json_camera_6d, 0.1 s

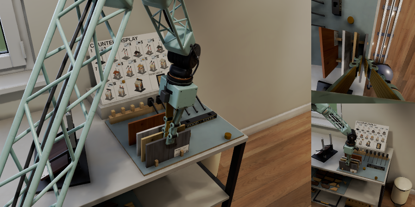R 52 131 1102, -12 87 47, 50 47 -73, 8. Base. Camera 809, 2 -85 -53
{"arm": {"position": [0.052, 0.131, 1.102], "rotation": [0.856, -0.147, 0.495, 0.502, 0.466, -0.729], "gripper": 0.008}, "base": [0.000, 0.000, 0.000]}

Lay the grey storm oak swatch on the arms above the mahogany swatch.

{"arm": {"position": [0.052, 0.117, 1.093], "rotation": [0.856, -0.148, 0.495, 0.502, 0.466, -0.729], "gripper": 0.000}, "base": [0.000, 0.000, 0.000]}
